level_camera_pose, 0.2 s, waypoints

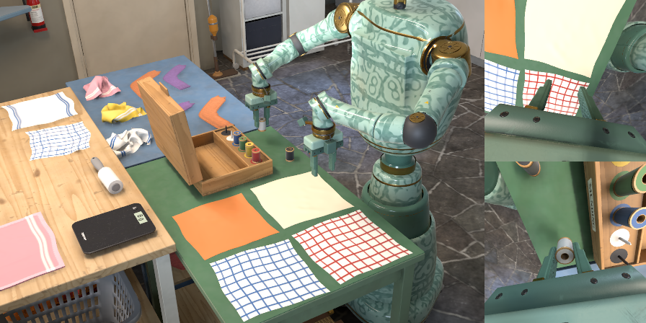R 14 1075 2023, -2 100 -1, -89 -2 -45, 30. L 191 998 1561, 1 100 0, 89 -1 46, 51. Base. Camera 1966, -3 52 85, 100 5 0
R504769756498600499411498455030 L548749640501600500589499546051 B500500500

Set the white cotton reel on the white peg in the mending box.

R502759756498600499411498455020 L548749640501600500588499547051
